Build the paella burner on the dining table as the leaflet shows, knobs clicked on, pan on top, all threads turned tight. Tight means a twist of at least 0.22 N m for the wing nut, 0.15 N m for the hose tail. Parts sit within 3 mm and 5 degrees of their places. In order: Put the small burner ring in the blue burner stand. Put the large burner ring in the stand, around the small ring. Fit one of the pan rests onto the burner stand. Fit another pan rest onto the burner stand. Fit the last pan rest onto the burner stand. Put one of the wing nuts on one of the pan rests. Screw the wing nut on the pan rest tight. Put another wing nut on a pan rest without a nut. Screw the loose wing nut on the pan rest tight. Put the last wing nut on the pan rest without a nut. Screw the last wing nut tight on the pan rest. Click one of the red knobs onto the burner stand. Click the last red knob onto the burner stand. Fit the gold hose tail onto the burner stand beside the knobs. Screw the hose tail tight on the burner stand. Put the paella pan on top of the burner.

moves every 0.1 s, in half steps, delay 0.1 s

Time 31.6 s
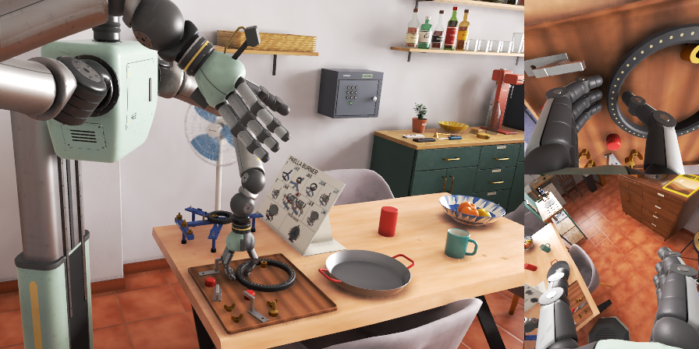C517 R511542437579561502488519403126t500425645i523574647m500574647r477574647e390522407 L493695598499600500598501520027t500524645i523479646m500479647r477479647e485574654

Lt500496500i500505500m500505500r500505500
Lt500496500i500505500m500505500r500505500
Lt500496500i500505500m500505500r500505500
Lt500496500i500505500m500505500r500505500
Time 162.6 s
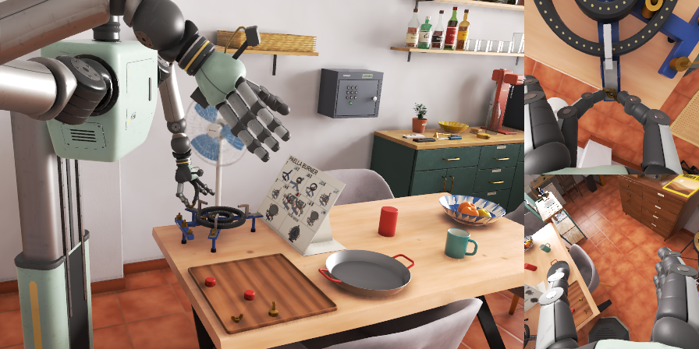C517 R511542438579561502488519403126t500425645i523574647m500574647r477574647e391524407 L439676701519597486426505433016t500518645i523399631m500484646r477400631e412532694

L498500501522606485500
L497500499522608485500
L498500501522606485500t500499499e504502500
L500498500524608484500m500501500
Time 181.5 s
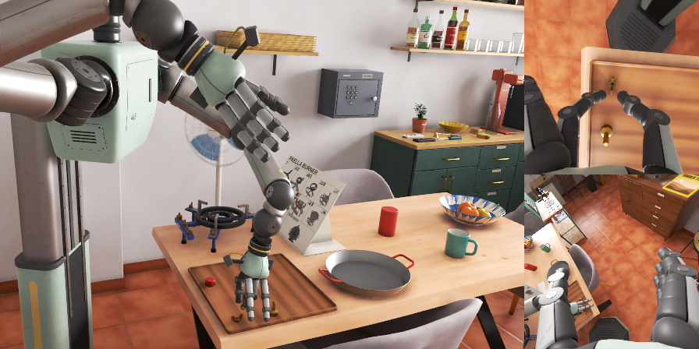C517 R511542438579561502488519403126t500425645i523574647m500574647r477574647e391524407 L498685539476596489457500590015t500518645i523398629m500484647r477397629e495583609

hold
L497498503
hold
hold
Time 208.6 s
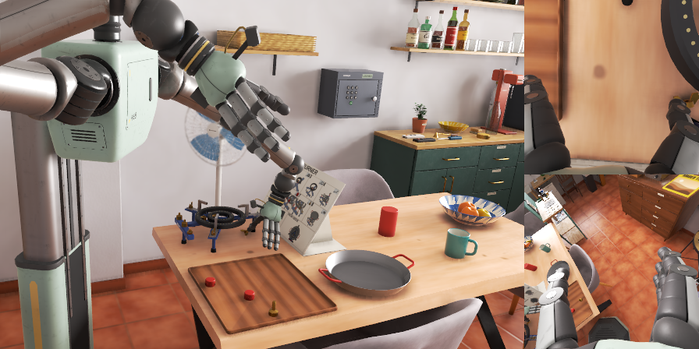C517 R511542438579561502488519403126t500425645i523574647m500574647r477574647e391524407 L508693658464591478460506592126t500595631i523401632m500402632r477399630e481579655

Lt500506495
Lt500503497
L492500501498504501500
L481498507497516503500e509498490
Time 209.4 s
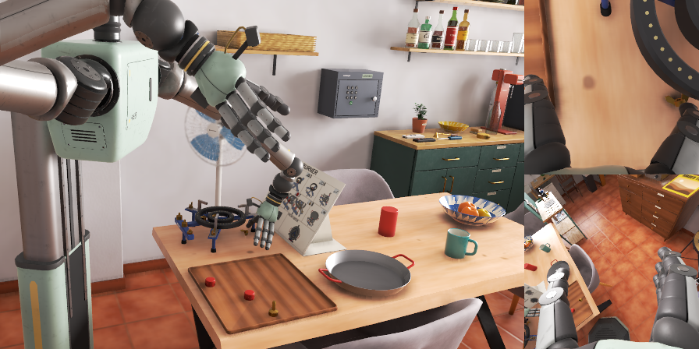C517 R511542438579561502488519403126t500425645i523574647m500574647r477574647e391524407 L503693661457588482476507597126t500603625i523402633m500398629r477400630e483578655

L473502508496522506500e507506485
L487500505497512503500e504506488
L494498502e502504493
Le500502496
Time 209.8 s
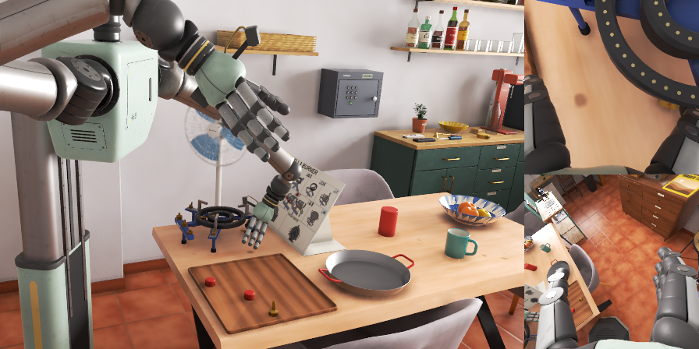C517 R511542438579561502488519403126t500425645i523574647m500574647r477574647e391524407 L498693663451586487491509599126t500603625i523402633m500398629r477400630e483578653

hold
L496500501
L495502504
L493506505
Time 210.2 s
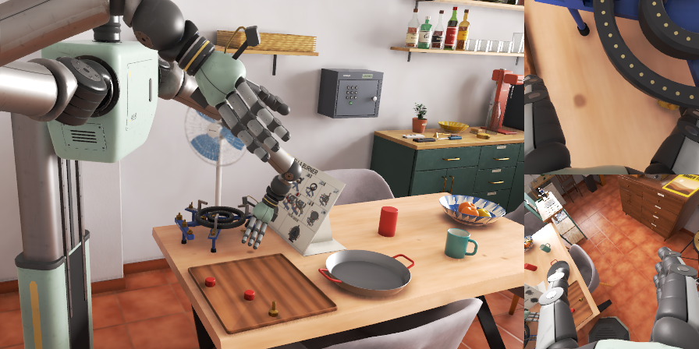C517 R511542438579561502488519403126t500425645i523574647m500574647r477574647e391524407 L497693663450586487491509599126t500603625i523402633m500398629r477400630e483578653

L493506505
L491508505
L492508507
L492506507
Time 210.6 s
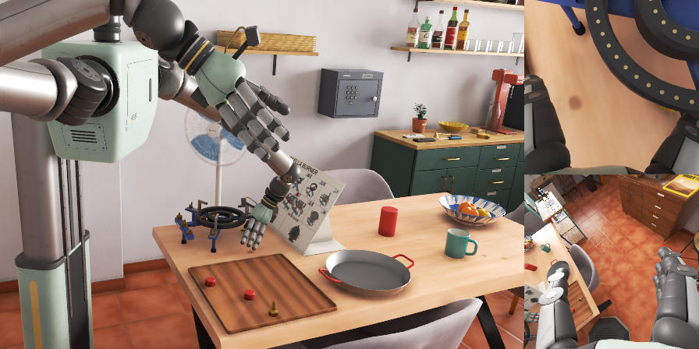C517 R511542438579561502488519403126t500425645i523574647m500574647r477574647e391524407 L496695664450586488491509599126t500603625i523402633m500398629r477400630e483580652

L493506505
L493506505
L494506507
L494506507
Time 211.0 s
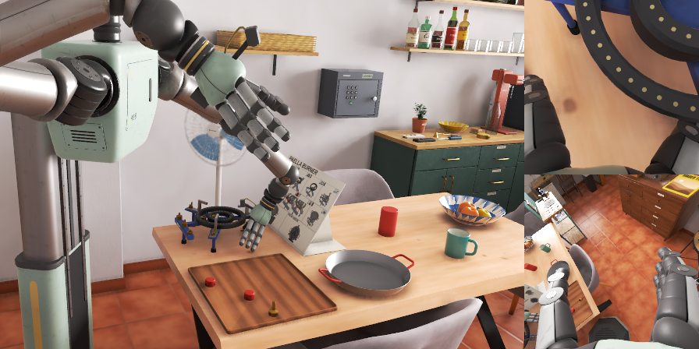C517 R511542438579561502488519403126t500425645i523574647m500574647r477574647e391524407 L495697666450586488491509599126t500603625i523402633m500398629r477400630e483582651

hold
hold
hold
L496500500
hold
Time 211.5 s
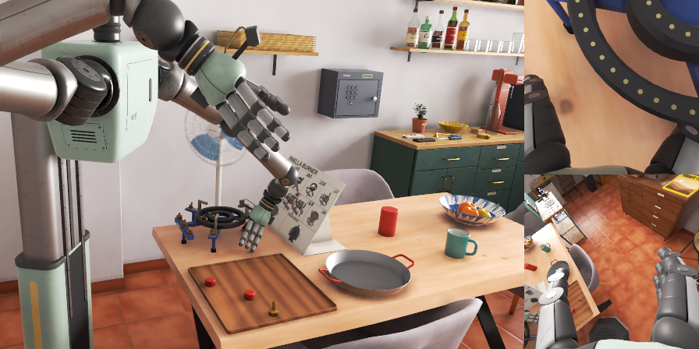C517 R511542438579561502488519403126t500425645i523574647m500574647r477574647e391524407 L495698666450586488491509599126t500603625i523402633m500398629r477400630e483583650

L495502498
L497502497
L497502497
L497502497
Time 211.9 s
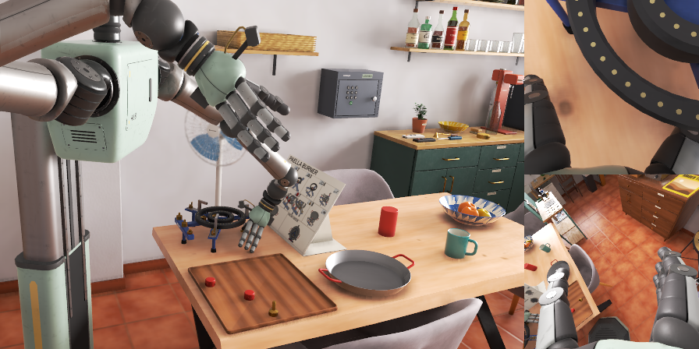C517 R511542438579561502488519403126t500425645i523574647m500574647r477574647e391524407 L495698666450586488491509599126t500603624i523402633m500398629r477400630e482583650

L497502497
Lt500499501
hold
hold
L497498499
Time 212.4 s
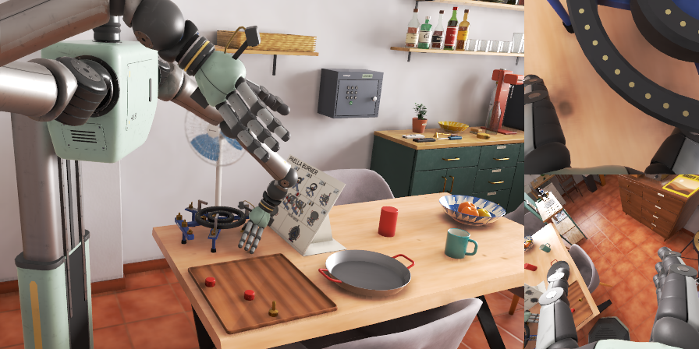C517 R511542438579561502488519403126t500425645i523574647m500574647r477574647e391524407 L494699666450586488491509599126t500603624i523402633m500398629r477400630e482584650

L499498496
L502498493499500498500t500498501
L503496490
L503496490497500499500
L503496490497500499500t500501500
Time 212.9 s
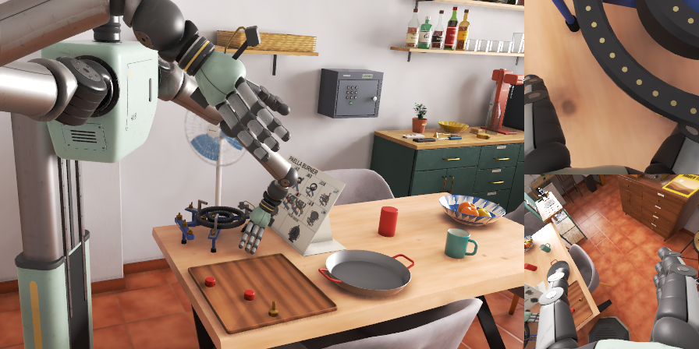C517 R511542438579561502488519403126t500425645i523574647m500574647r477574647e391524407 L495699664451586488491509599126t500602625i523402633m500398629r477400630e482583650

L503496492497500499500
L503496492497500499500
L503496490497500499500
L503496490497500497500
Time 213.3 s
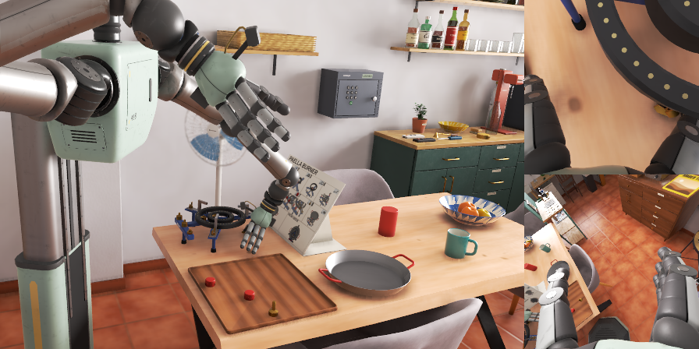C517 R511542438579561502488519403126t500425645i523574647m500574647r477574647e391524407 L497698662451586486491511599126t500603625i523402633m500398629r477400630e483583650

L503496492
L503496492
L503496490497498499500
L503496490
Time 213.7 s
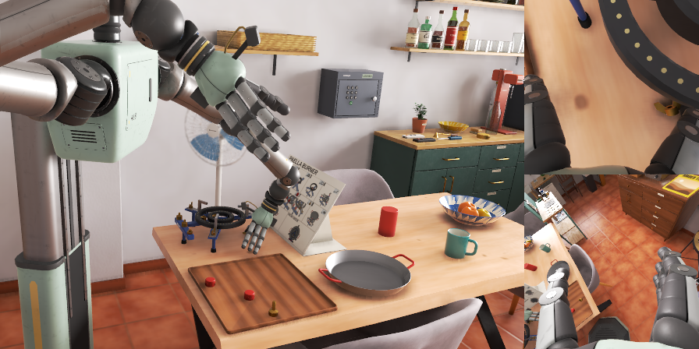C517 R511542438579561502488519403126t500425645i523574647m500574647r477574647e391524407 L498698660453587485492513599126t500603625i523402633m500398629r477400630e483582651

L503498492497500499500
L503496490
L503496490497500499500
L505496490497500497500
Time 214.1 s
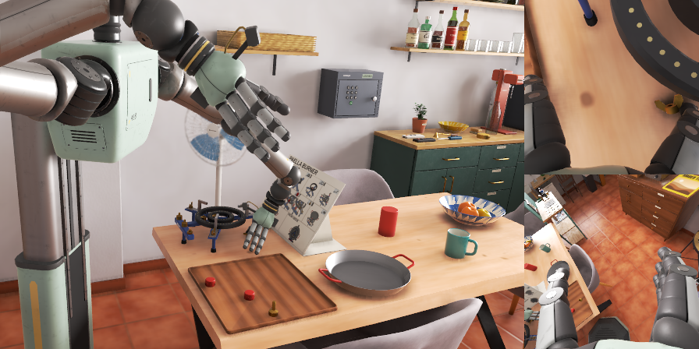C517 R511542438579561502488519403126t500425645i523574647m500574647r477574647e391524407 L499697658453587483491515599126t500603625i523402633m500398629r477400630e483582651

L503496492
hold
hold
hold
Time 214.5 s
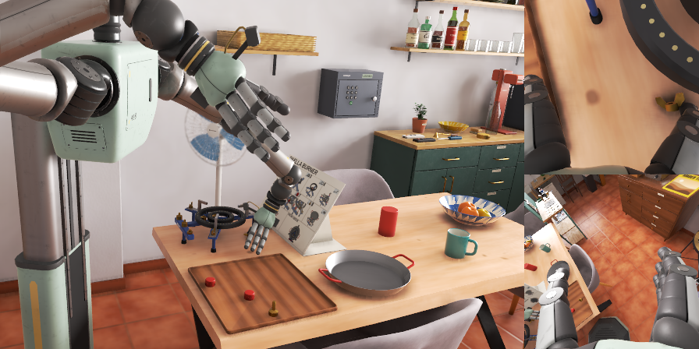C517 R511542438579561502488519403126t500425645i523574647m500574647r477574647e391524407 L500697657454587482491516598126t500603625i523402633m500398629r477400630e483581651

L496500500
L491500499
L489498500
L491498499
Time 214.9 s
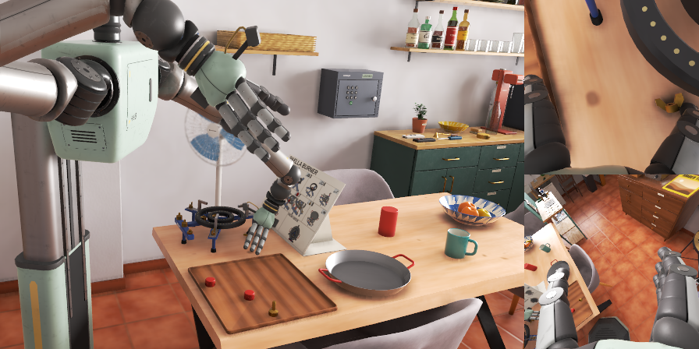C517 R511542438579561502488519403126t500425645i523574647m500574647r477574647e391524407 L499697657454587482491516598126t500603625i523402633m500398629r477400630e483581652

L495498493
L498498490499500498500
L502498489
L502498489
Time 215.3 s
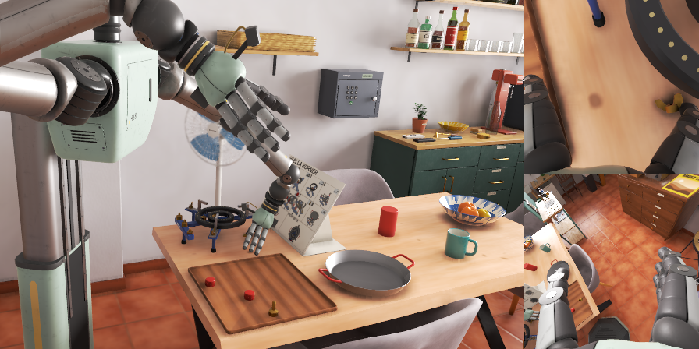C517 R511542438579561502488519403126t500425645i523574647m500574647r477574647e391524407 L499697655455587482491516598126t500603625i523402633m500398629r477400630e482580654

L503498486499500498500
L505498485500498496500
L505498485
L504498483
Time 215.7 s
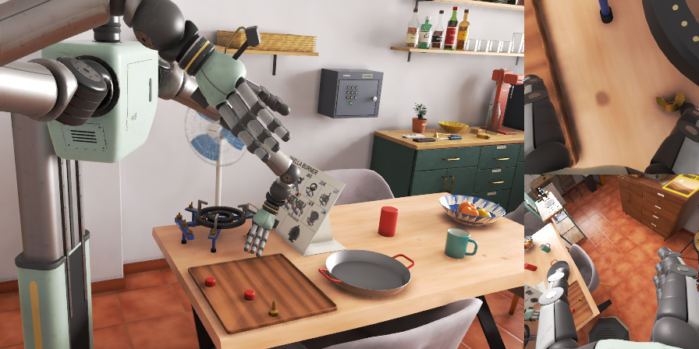C517 R511542438579561502488519403126t500425645i523574647m500574647r477574647e391524407 L500697652457588481491516598126t500603625i523402633m500398629r477400630e481579655

L504500483499500498500
L504500483500500496500
L503498486
L502498489
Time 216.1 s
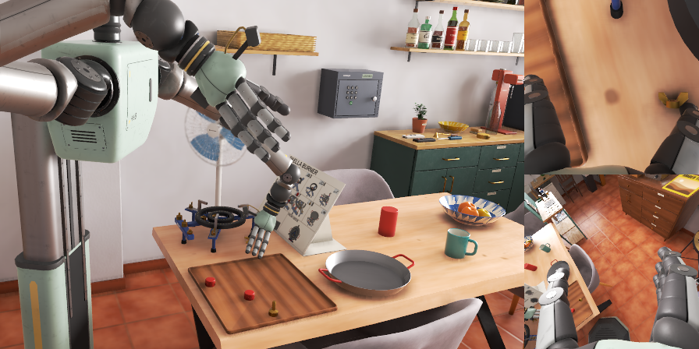C517 R511542438579561502488519403126t500425645i523574647m500574647r477574647e391524407 L502697648458589482491516598126t500603625i523402633m500398629r477400630e481578656

L501498491
hold
hold
hold
L494498502
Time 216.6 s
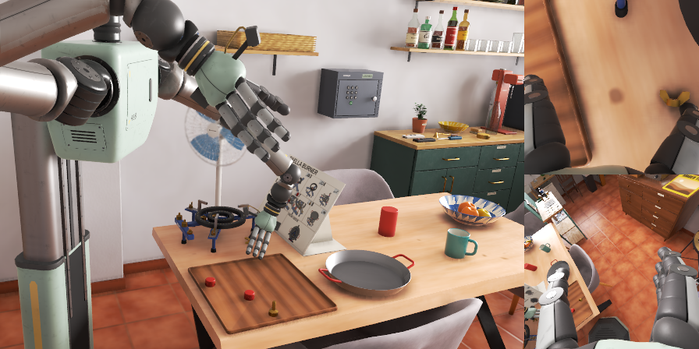C517 R511542438579561502488519403126t500425645i523574647m500574647r477574647e391524407 L502697647458589482491516598126t500603625i523402633m500398629r477400630e481578656

L491498504
L490498502
L491498499
L496500495499500498500
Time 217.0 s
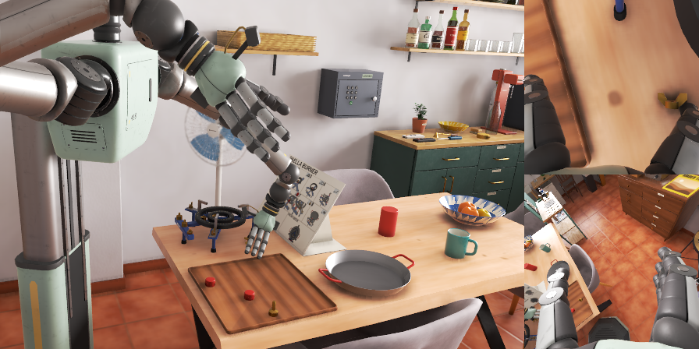C517 R511542438579561502488519403126t500425645i523574647m500574647r477574647e391524407 L501697647458589482491516598126t500603625i523402633m500398629r477400630e480578657

L501500491
L501498487
L502498484501500497500
L502498484
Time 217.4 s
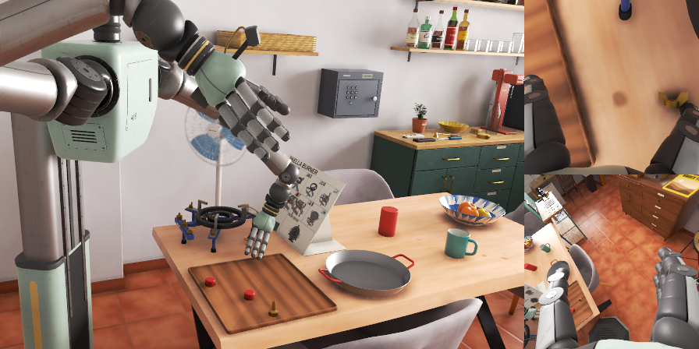C517 R511542438579561502488519403126t500425645i523574647m500574647r477574647e391524407 L501697645459589481491516598126t500603625i523402633m500398629r477400630e480578658

L502498484
L504498481499498498500
L504498481
L502500482501500497500
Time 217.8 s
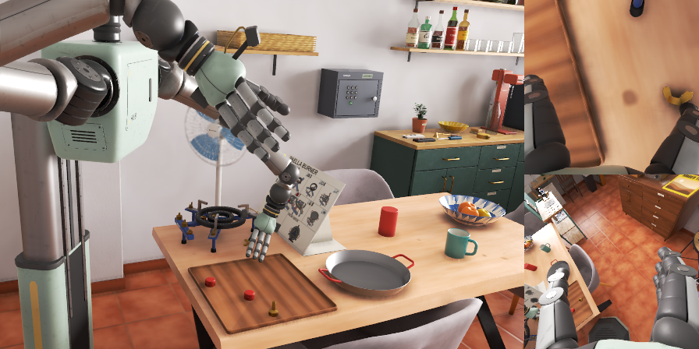C517 R511542438579561502488519403126t500425645i523574647m500574647r477574647e391524407 L502697641461590481491516598126t500603625i523402633m500398629r477400630e480577658

L503500480
L504498481499500498500
L502498484
L501498491499500498500
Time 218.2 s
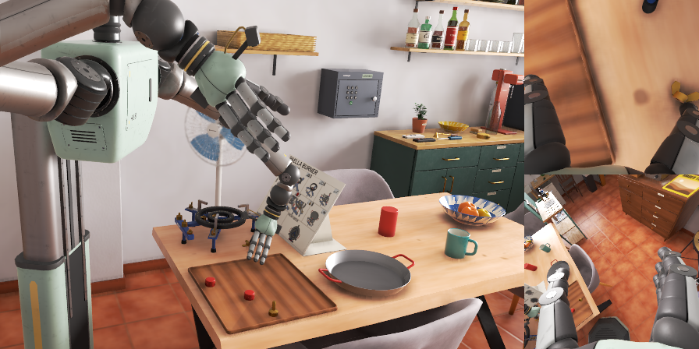C517 R511542438579561502488519403126t500425645i523574647m500574647r477574647e391524407 L504697637462591482491516598126t500603625i523402633m500398629r477400630e480578658

hold
hold
L501488502
L504476500499500498500
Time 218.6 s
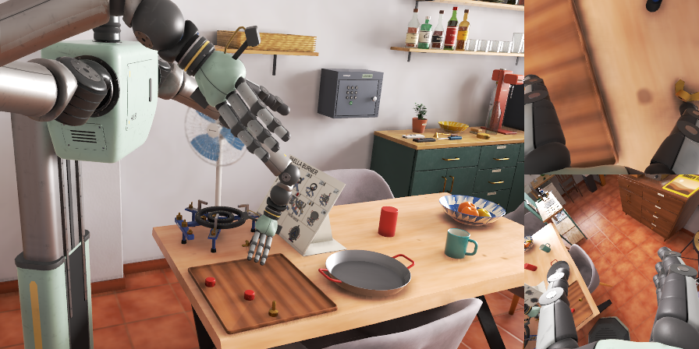C517 R511542438579561502488519403126t500425645i523574647m500574647r477574647e391524407 L504696636462591482491516598126t500603625i523402633m500398629r477400630e480577658

L504468499500508489500
L501464497500516478500
L502462499501520474500
L499466498500520477500
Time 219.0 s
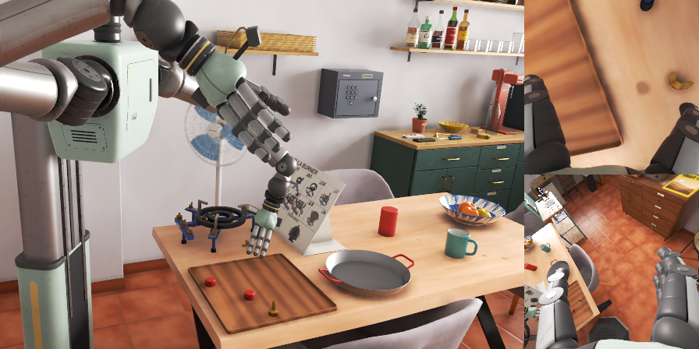C517 R511542438579561502488519403126t500425645i523574647m500574647r477574647e391524407 L505690636471594484501517599126t500603625i523402633m500398629r477400630e477572665

L501478497499512485500
L500492500
hold
L500500500500500500500
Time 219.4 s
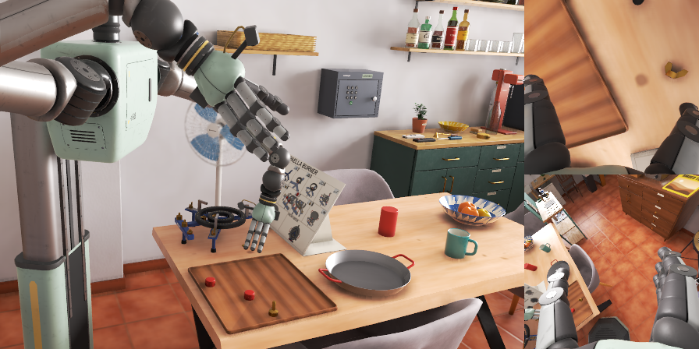C517 R511542438579561502488519403126t500425645i523574647m500574647r477574647e391524407 L505686635478597486510516598126t500603625i523402633m500398629r477400630e472568671

Li500495495
Lt500496503m500504503
Lt500488511i500495496m500513510r500498499
Lt500479517m500522515r500500501
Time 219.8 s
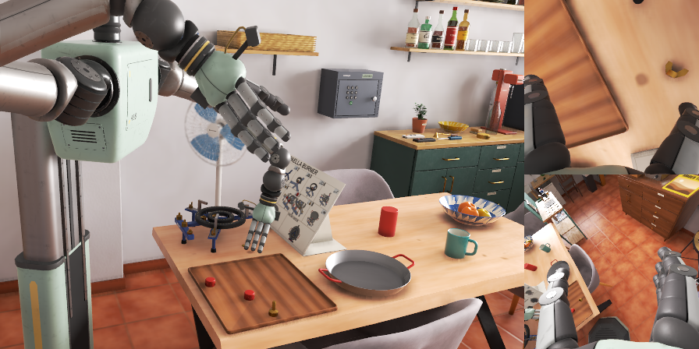C517 R511542438579561502488519403126t500425645i523574647m500574647r477574647e391524407 L506687635478597486510516598126t500601626i523401633m500400630r477399630e472568671

Lt500477517m500524514
Lt500481512r500499500
Lr500499499
hold
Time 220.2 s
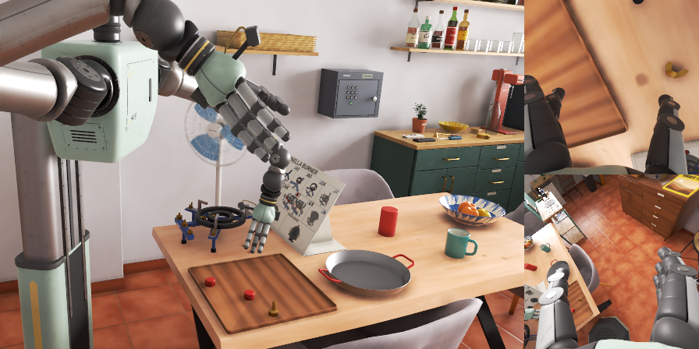C517 R511542438579561502488519403126t500425645i523574647m500574647r477574647e391524407 L506687635478597486510516598126t500579643i523398630m500424645r477398629e472568671

hold
L495496508500502496500t500497500i500499499m500503501
L490494514502506493500t500495500m500507501
L490492519502506493500t500492500m500510501
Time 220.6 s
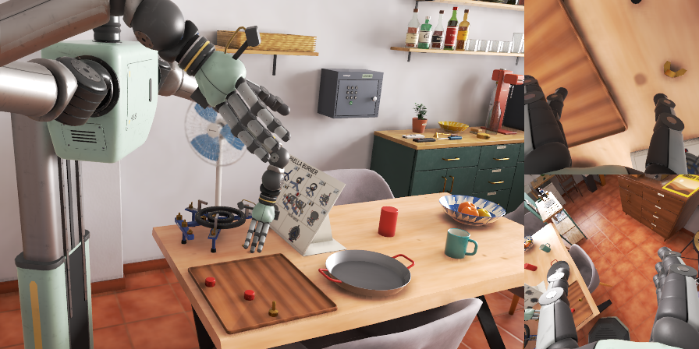C517 R511542438579561502488519403126t500425645i523574647m500574647r477574647e391524407 L505686636480597487511516598126t500574645i523398630m500427646r477398629e471568672

L490492519499506492500t500490500m500511500
L492492518499506492500t500490499m500510499
L489494517502506493500t500492499m500510499
L490496519502506493500t500493500m500510500
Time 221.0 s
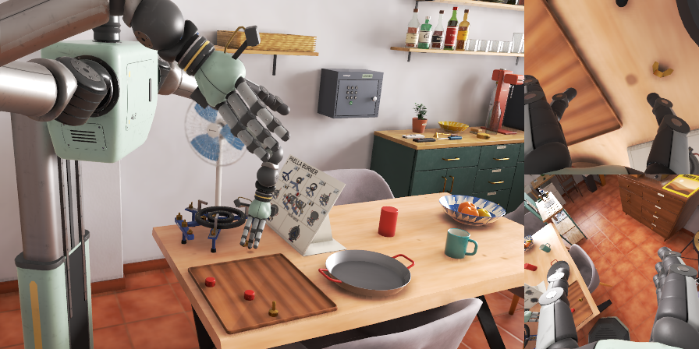C517 R511542438579561502488519403126t500425645i523574647m500574647r477574647e391524407 L504685640484598488517515597104t500563645i523399631m500441647r477398629e467565676

L489496521501508491500t500494500m500511500
L489496521501508491500t500493500m500511500
L490498523501506491500t500492500m500512500
L489498521502506493500t500492500m500511500
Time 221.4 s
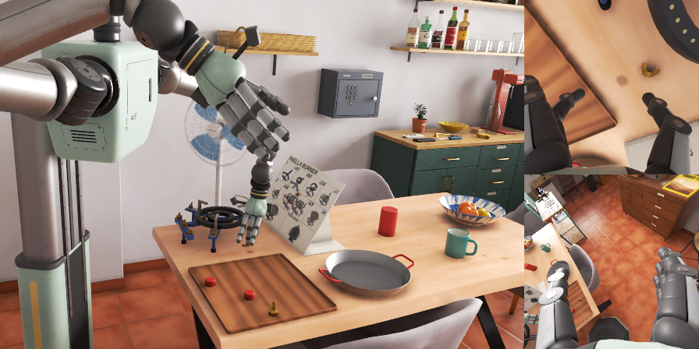C517 R511542438579561502488519403126t500425645i523574647m500574647r477574647e391524407 L502684645490599489523513596084t500556645i523399631m500454646r477398629e462563680

L490498523503508492500t500491500m500512500
L489500521503508490500t500491500m500510500
L489502521501508491500t500491500m500505500
L489500521502508493500t500491500m500504500
